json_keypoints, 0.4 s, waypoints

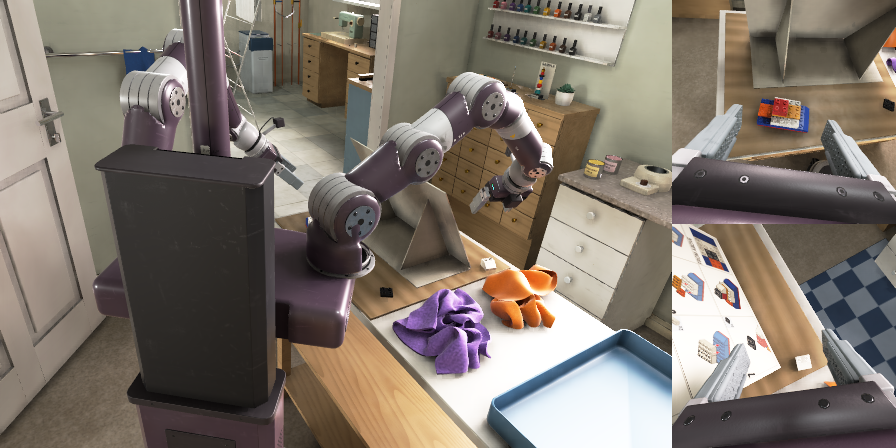R 489 -536 989, 53 21 -82, 35 -94 -1, 86. L 526 5 999, 29 -67 -68, -92 -40 0, 94. Base. Camera -697 -266 1549, 87 10 -49, 15 -99 5
{"right": {"points": [424.7, -561.3, 1087.6, 470.5, -486.7, 990.0, 507.2, -585.8, 988.8]}, "left": {"points": [490.8, 86.0, 1080.2, 473.9, -17.6, 998.8, 578.3, 28.3, 998.6]}, "base": [0.0, 0.0, 0.000]}

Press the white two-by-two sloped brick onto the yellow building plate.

{"right": {"points": [392.3, -601.1, 980.9, 449.2, -538.5, 889.3, 476.1, -600.6, 888.6]}, "left": {"points": [394.4, 201.8, 1046.0, 377.5, 98.1, 964.7, 481.9, 144.0, 964.5]}}
